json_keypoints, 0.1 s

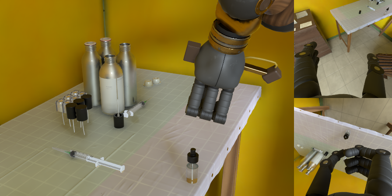R 343 -459 182, 5 -38 -93, 47 82 -31, 0, tips 0 0 145, 23 11 109, 0 12 108, -23 11 109. L 662 337 293, 28 -77 -58, -96 -26 -12, 126, tips 0 76 145, 23 -74 147, 0 -74 147, -23 -74 147. Camera 605 60 455, -27 -88 -40, -96 30 -1
{"right": {"points": [336.6, -414.3, 293.0, 338.1, -467.6, 185.0, 347.6, -451.1, 178.8], "thumb": [0.0, -0.1, 144.8], "index": [23.0, 11.3, 108.6], "middle": [0.0, 11.6, 108.2], "ring": [-23.0, 11.3, 108.6]}, "left": {"points": [628.7, 428.9, 362.2, 592.1, 318.2, 283.7, 732.2, 355.5, 301.9], "thumb": [0.0, 75.8, 144.9], "index": [23.0, -74.1, 146.5], "middle": [0.0, -74.1, 146.5], "ring": [-23.0, -74.1, 146.5]}}

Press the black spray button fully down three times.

{"right": {"points": [335.4, -401.9, 314.5, 336.3, -455.2, 206.5, 345.8, -438.7, 200.3], "thumb": [0.0, -0.2, 144.7], "index": [23.0, 10.8, 108.8], "middle": [0.0, 11.4, 108.1], "ring": [-23.0, 10.8, 108.8]}, "left": {"points": [629.4, 429.0, 361.6, 592.8, 318.4, 283.1, 732.9, 355.6, 301.3]}}
